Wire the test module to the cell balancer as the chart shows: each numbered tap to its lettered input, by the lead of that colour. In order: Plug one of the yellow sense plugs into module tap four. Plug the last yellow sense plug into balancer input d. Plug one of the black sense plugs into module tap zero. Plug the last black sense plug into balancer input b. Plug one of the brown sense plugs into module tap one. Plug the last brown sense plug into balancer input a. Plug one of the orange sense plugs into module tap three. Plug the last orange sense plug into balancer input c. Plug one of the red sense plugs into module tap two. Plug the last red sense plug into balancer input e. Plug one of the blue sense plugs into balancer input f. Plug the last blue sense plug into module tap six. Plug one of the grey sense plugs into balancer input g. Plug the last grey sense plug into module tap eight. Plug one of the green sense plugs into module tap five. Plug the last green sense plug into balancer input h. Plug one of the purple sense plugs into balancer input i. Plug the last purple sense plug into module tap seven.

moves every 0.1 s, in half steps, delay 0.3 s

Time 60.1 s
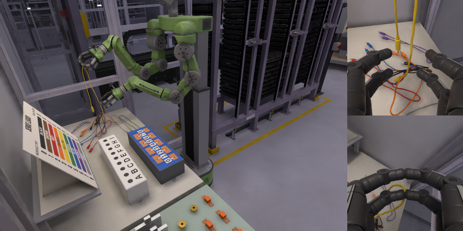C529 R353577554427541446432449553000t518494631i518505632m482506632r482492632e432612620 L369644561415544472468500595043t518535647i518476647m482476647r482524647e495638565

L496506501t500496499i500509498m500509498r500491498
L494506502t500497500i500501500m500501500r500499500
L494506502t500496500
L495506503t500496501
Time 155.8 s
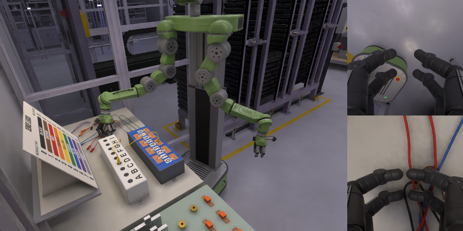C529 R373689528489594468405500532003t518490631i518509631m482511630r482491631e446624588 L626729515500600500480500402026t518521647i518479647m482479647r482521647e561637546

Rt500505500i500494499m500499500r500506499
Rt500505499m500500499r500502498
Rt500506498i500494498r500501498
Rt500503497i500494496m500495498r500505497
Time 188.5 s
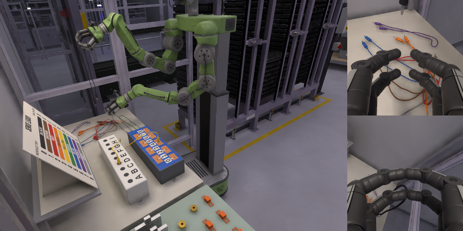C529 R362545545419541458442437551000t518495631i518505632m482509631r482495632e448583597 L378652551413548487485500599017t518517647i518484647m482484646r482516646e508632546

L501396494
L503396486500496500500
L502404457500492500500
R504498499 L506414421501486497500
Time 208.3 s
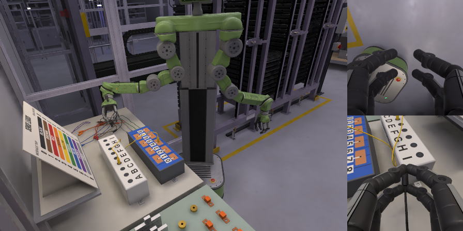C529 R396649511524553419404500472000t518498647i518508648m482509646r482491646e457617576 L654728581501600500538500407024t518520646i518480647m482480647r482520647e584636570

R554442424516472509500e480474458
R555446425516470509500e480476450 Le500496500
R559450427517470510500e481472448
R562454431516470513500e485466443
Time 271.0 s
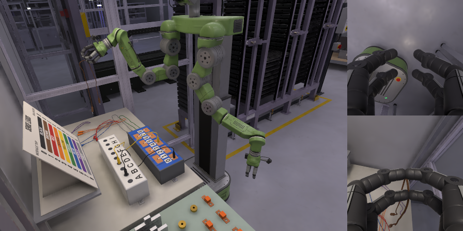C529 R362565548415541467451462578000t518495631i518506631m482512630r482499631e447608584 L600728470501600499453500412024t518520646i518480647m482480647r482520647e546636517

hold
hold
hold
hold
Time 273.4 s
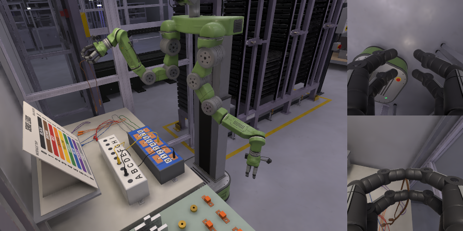C529 R362565548415541467451462578000t518495631i518506631m482512630r482499631e447608583 L600728470501600499453500412024t518520646i518480647m482480647r482520647e546636517

hold
hold
hold
hold
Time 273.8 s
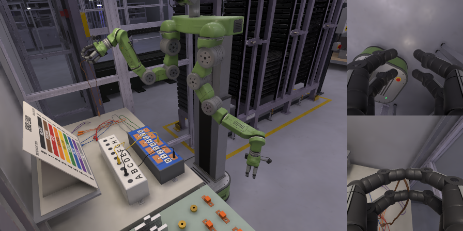C529 R362565548415541467451462578000t518495631i518506631m482512630r482499631e447608583 L600728470501600499453500412024t518520646i518480647m482480647r482520647e546636517

hold
hold
hold
hold
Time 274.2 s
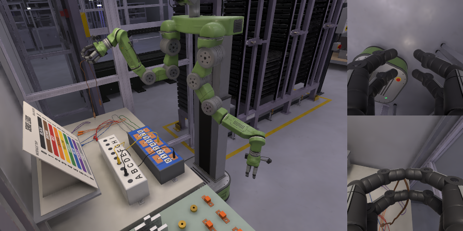C529 R362565548415541467451462578000t518495631i518506631m482512630r482499631e447608583 L600728470501600499453500412024t518520646i518480647m482480647r482520647e546636517

hold
hold
hold
hold
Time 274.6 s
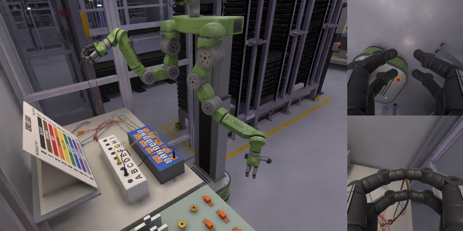C529 R362565548415541467451462578000t518495631i518506631m482512630r482499631e447608583 L600728470501600499453500412024t518520646i518480647m482480647r482520647e546636517

hold
hold
hold
hold
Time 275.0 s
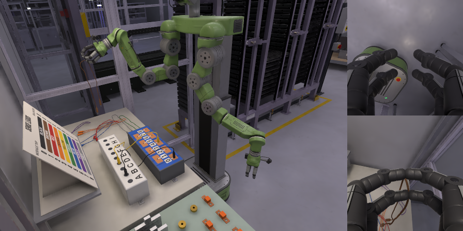C529 R362565548415541467451462578000t518495631i518506631m482512630r482499631e447608583 L600728470501600499453500412024t518520646i518480647m482480647r482520647e546636517

hold
hold
hold
hold
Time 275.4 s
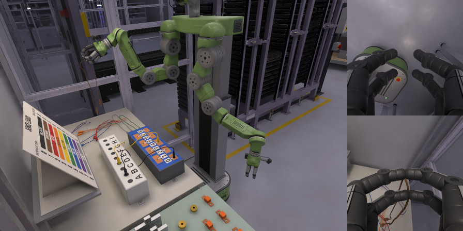C529 R362565548415541467451462578000t518495631i518506631m482512630r482499631e447608583 L600728470501600499453500412024t518520646i518480647m482480647r482520647e546636517

hold
hold
hold
hold
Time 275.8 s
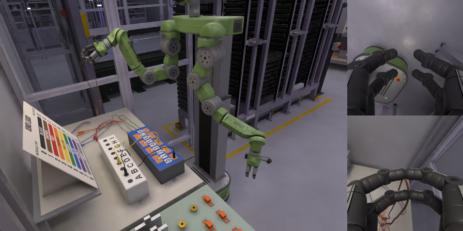C529 R362565548415541467451462578000t518495631i518506631m482512630r482499631e447608583 L600728470501600499453500412024t518520646i518480647m482480647r482520647e546636517

hold
hold
hold
hold
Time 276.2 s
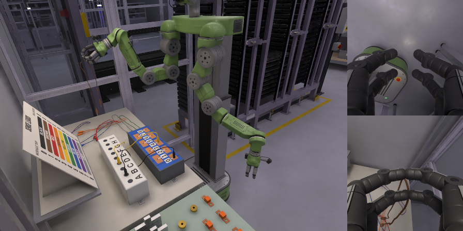C529 R362565548415541467451462578000t518495631i518506631m482512630r482499631e447608583 L600728470501600499453500412024t518520646i518480647m482480647r482520647e546636517

hold
hold
hold
hold
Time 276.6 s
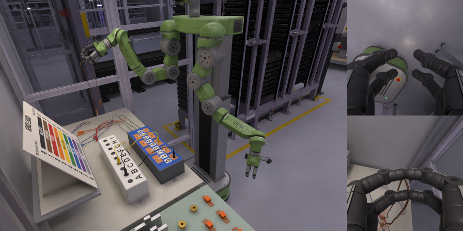C529 R362565548415541467451462578000t518495631i518506631m482512630r482499631e447608583 L600728470501600499453500412024t518520646i518480647m482480647r482520647e546636517

hold
hold
hold
hold
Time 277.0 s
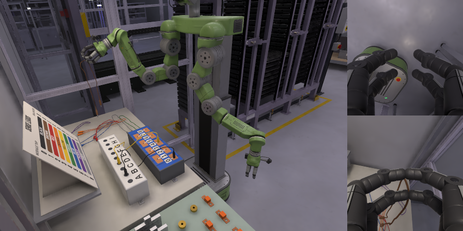C529 R362565548415541467451462578000t518495631i518506631m482512630r482499631e447608583 L600728470501600499453500412024t518520646i518480647m482480647r482520647e546636517

hold
hold
hold
hold
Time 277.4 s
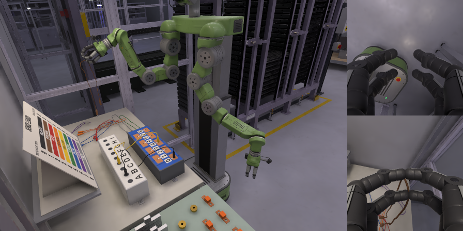C529 R362565548415541467451462578000t518495631i518506631m482512630r482499631e447608583 L600728470501600499453500412024t518520646i518480647m482480647r482520647e546636517

hold
hold
R504502495501498502500
R507506485504494502500
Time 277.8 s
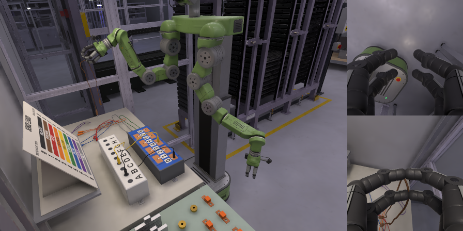C529 R362565548415541467451462578000t518495631i518506631m482512630r482499631e447608583 L600728470501600499453500412024t518520646i518480647m482480647r482520647e546636517

R512514472507490503500
R517522457508486504500
R523532438512480506500
R530540424515476507500
R534546411517472507500
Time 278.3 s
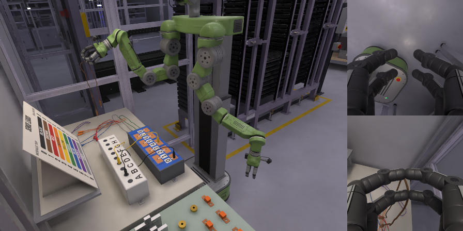C529 R363567545416541465449459576000t518495631i518506631m482512630r482499631e448609583 L600728470501600499453500412024t518520646i518480647m482480647r482520647e546636517

R535548406518470509500
R537550402520468511500
R537552402521468510500
R535548410518470509500
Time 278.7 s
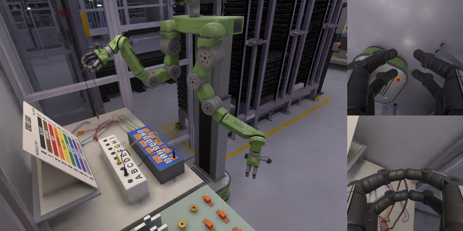C529 R368575529420541456440450562000t518495631i518506631m482512630r482499631e452615579 L600728470501600499453500412024t518520646i518480647m482480647r482520647e546636517

R532544420516472509500
R526540439513476505500
R519538458511482505500
R512540489507488503500e507524507 Le500498500
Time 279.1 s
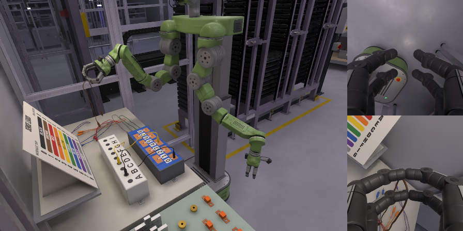C529 R376587506429543444432436537000t518495631i518506631m482512630r482499631e457619574 L600728470501600499453500412024t518520646i518480647m482480647r482520647e546636517

R506544520504492502500
R499550559504496499500
R496560590505498497500
R494566618505500494500
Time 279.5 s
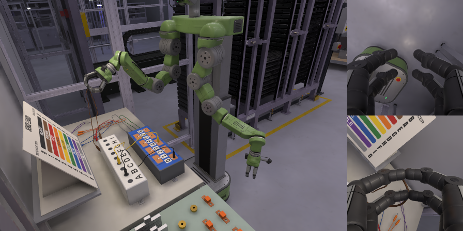C529 R380595498434545440431432525000t518495631i518506631m482511630r482499631e459622573 L600728470501600499453500412024t518520646i518480647m482480647r482520647e546636517

R491570635509502492500
R489568646512502489500
R489566646515502490500
R489570646517502486500
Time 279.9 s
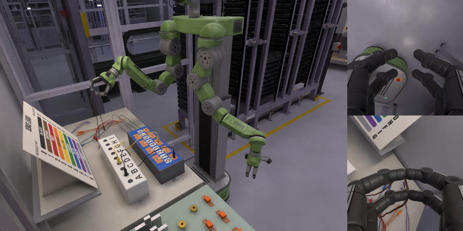C529 R379607515436548440429433521000t518495631i518506631m482511630r482499631e465629585 L600728470501600499453500412024t518520646i518480647m482480647r482520647e546636517

R490576643519502485500
R489582636522504482500
R490590631525504480500e501508519 Le500498500
R490598619528504478500
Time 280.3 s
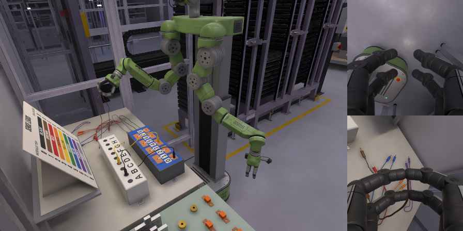C529 R377623548441560447423437515000t518495631i518506631m482511630r482499631e473633598 L600728470500600499453500412024t518520646i518480647m482480647r482520647e546636517

R490604609530504477500
R492608593532504476500
R494610579533504475500
R495608559535504473500
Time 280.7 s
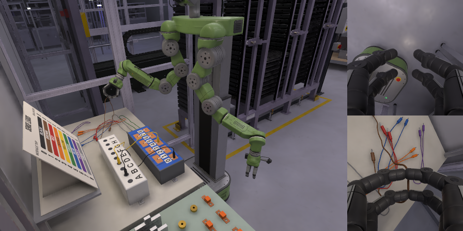C529 R376640572448574457417445507000t518495631i518506631m482511630r482499631e474634601 L600728470500600499453500412024t518520646i518480647m482480647r482520647e546635517

R497602541535506473500
R499584523532506476500
R499566513527504479500
R499544506521502485500
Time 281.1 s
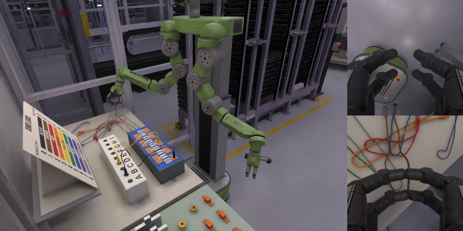C529 R375663589462589476408461498000t518495631i518506631m482511630r482499631e470635602 L600728470500600499453500412024t518520646i518480647m482480647r482520647e546635517

R501528502516502489500
hold
hold
R501498502
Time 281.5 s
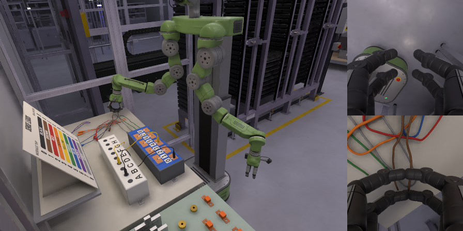C529 R374678593476597495403476495000t518495631i518506631m482511630r482499631e464635600 L600728470501600499453500412024t518520646i518480647m482480647r482520647e546635517

hold
hold
hold
Rt500502501i500494499m500496501r500505499
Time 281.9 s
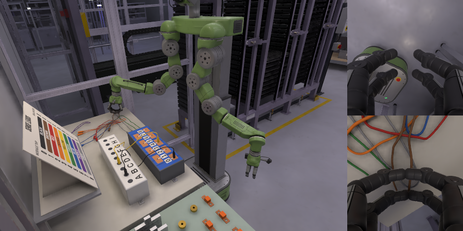C529 R375680593478598499403478495000t518495631i518506631m482511630r482499631e463635600 L600728470501600499453500412024t518520646i518480647m482480647r482520647e546635517

Rt500486512i500513513m500513513r500485513
Rt500462519i500543519m500540519r500454519
Rt500442515i500562513m500558514r500441516
Rt500448504m500545504r500445503
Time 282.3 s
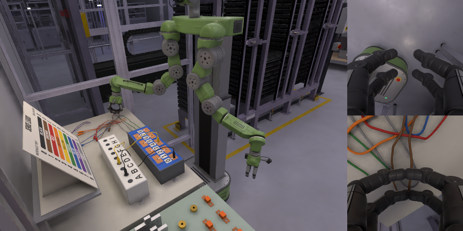C529 R375680593478598499403478495000t518494632i518506633m482511632r482499633e463635600 L600728470501600499453500412024t518520646i518480647m482480647r482520647e546635517

Rt500468497i500527497r500467496
Rt500487496i500513496m500512497r500483495
Rt500495498i500507498m500507498
Rt500501499i500502499m500501499r500498499
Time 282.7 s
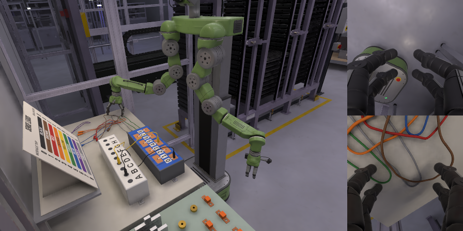C529 R375680593478598499403478495106t518439651i518561650m482562650r482443651e463635600 L600728470501600499453500412024t518520646i518480647m482480647r482520647e546635517

R499498496496500498500t500507500i500494500m500493500r500506500
R498496489489500498500t500513500i500488500m500488500r500512500
R496494473476502497500t500512500i500489500m500489500r500511500
R497494456462504495500t500508499i500490499m500490499r500510499
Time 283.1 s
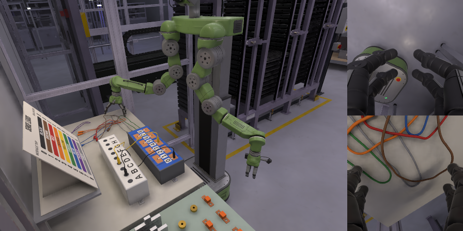C529 R375680593479598498402478495126t518428647i518572647m482572647r482428647e463635600 L600728470501600499453500412024t518520646i518480647m482480647r482520647e546635517

R495492440449504494500t500505499i500490499m500490499r500511499
R496492430441504492500t500504500i500489500m500489500r500511500
R495492423437504493500t500506500i500488500m500488500r500512500
R497492422434504492500t500507500i500488500m500488500r500513500
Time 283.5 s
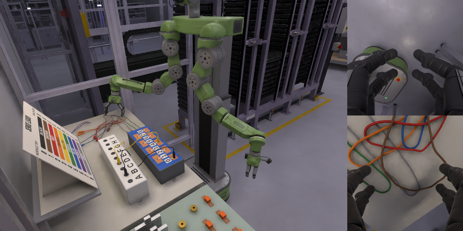C529 R374679585481596479402481500100t518442647i518558647m482557647r482442647e461634601 L600728470501600499453500412024t518520646i518480647m482480647r482520647e546635517

R498496423434504492500t500508500i500488500m500488500r500512500
R499496428435506494500t500509500i500488500m500488500r500512500
R501500434439506496500t500509500i500488500m500488500r500512500
R500500444444504497500t500509500i500488500m500488500r500512500
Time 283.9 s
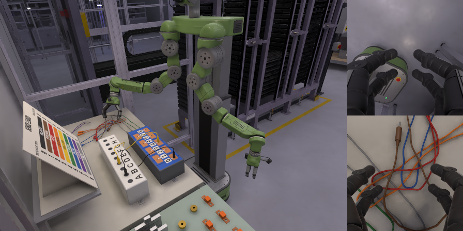C529 R373677568485579440401489510078t518449647i518543647m482543646r482457646e458634603 L600728470501600499453500412024t518520646i518480647m482480647r482520647e546635517

R500500458459502497500t500510500i500488500m500488500r500512500
R502500472474502498500t500512500i500488500m500488500r500512500
R504500485487502499500t500512500i500488500m500489500r500511500
R504500495t500512500i500495500m500495500r500505500
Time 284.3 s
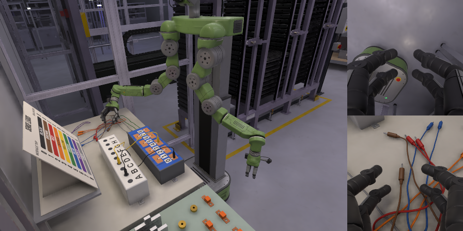C529 R372676554485550415401498516053t518460647i518529647m482529647r482471647e457636603 L600728470501600499453500412024t518520646i518480647m482480647r482520647e546635517

Rt500512500i500495500m500496500r500504500
Rt500501499i500497499m500497499r500503499
Rt500503498i500491497m500491497r500509497
R503500501t500504500i500499500m500499500r500501500
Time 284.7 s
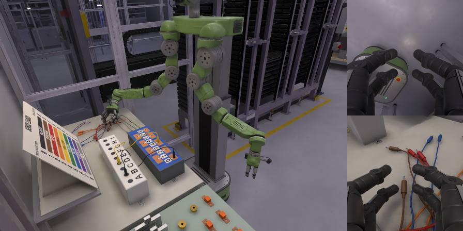C529 R372676551485543411401500517029t518474647i518518647m482518647r482482647e458637603 L600728470501600499453500412024t518520646i518480647m482480647r482520647e546635517

R506508498498502501500t500503501
R509520496t500502501
R511530498498502501500i500499500m500499500r500501500
R509532499498502501500t500504499i500493498m500493498r500507498
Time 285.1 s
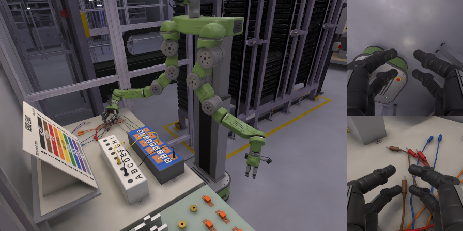C529 R373676551485543411401500517016t518481646i518513646m482514646r482486646e458637603 L600728470501600499453500412024t518520646i518480647m482480647r482520647e546635517

R506528498t500501500i500499500m500499500r500501500
R503516501t500502501i500503501m500503501r500497501
R501508502
Rt500501500
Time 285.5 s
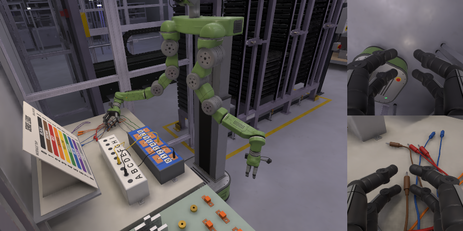C529 R374683550483542411402500518012t518483646i518512646m482512645r482488645e460638603 L600728470501600499453500412024t518520646i518480647m482480647r482520647e546635517

Ri500501500
Rt500504500i500497500m500498501r500502501
Rt500505500i500494500m500496501r500504501
Rt500505500m500495500
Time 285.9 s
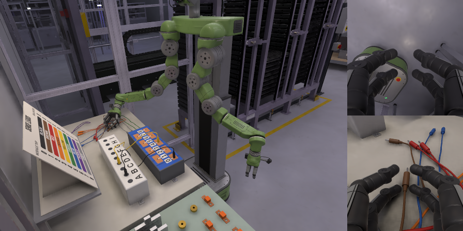C529 R374684551483541411402499519015t518484647i518515647m482514646r482486646e459639603 L600728470501600499453500412024t518520646i518480647m482480647r482520647e546635517

R502502499t500506500i500494500m500493500r500506500
Rt500505500i500494500m500493499r500507499
Rt500505500i500494500m500493499r500507499
Rt500506500i500494500m500499499r500502499
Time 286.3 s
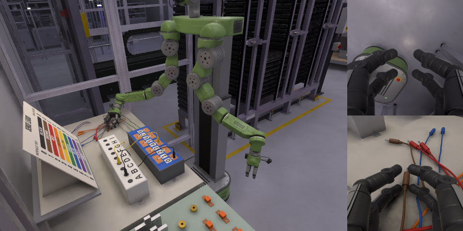C529 R374684551483541411402499519005t518490647i518511647m482512647r482488648e459639603 L600728470500600499453500412024t518520646i518480647m482480647r482520647e546635517

Rt500506500i500493500m500499499
Rt500503499i500495498m500494498r500506498
Rt500507496i500489494m500488496r500512496
Rt500511494i500483491m500483493r500518493
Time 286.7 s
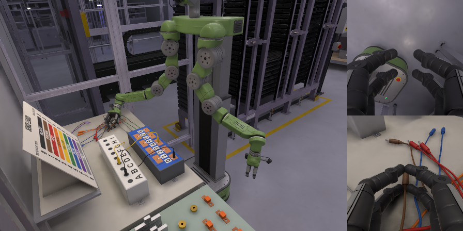C529 R374684551483541411402499519000t518494648i518507648m482510648r482490648e459639603 L600728470500600499453500412024t518520646i518480647m482480647r482520647e546635517

Rt500512494i500482491m500482492r500519492
Rt500513494i500481491m500481491r500520491
Rm500480491
hold
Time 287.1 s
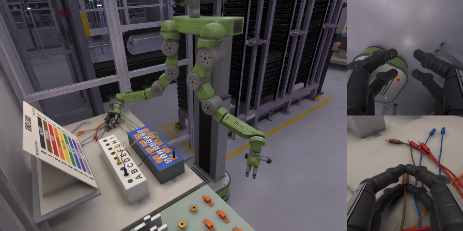C529 R374684550483541411402499519000t518495647i518506648m482509648r482490648e459639603 L600728470500600499453500412024t518520646i518480647m482480647r482520647e546635517

hold
hold
hold
hold
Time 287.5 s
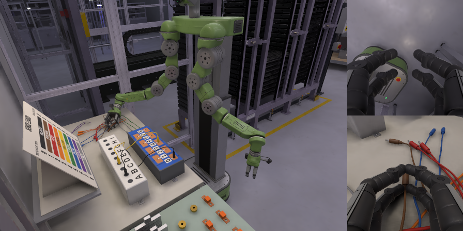C529 R374684550483541411402499519000t518496647i518506648m482508648r482491648e459639603 L600728470500600499453500412024t518520646i518480647m482480647r482520647e546635517

hold
R502500499
R505490494
R510476486
R521454471501500502500
R533436453503498501500
R545424435507494500500e536502485 Le500498500
R550418424509488499500
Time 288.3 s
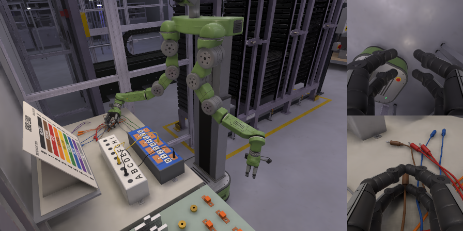C529 R375681548483542411402500519000t518496647i518506648m482508648r482491648e463639602 L600728470501600499453500412024t518520646i518480647m482480647r482520647e546635517

R551418423513482498500
R551420423515478497500
R553426422516474499500
R556430423519472499500
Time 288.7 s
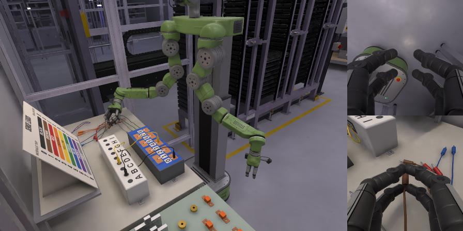C529 R383667537486546412401499515000t518496647i518506648m482508648r482491648e468639600 L600728470501600499453500412024t518520646i518480647m482480647r482520647e546635517

R556430423520470501500
R556432423520468501500
R557438424521466502500
R559440423519464504500
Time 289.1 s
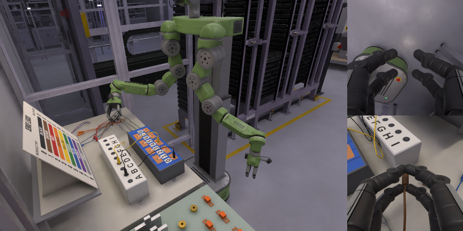C529 R395652521501557418400499498000t518496647i518506648m482508648r482491648e466634595 L600728470501600499453500412024t518520646i518480647m482480647r482520647e546635517

R560444425521464505500e463454436 Le500498500
R561446426519464506500
R561450426520462508500
R562454428518462509500
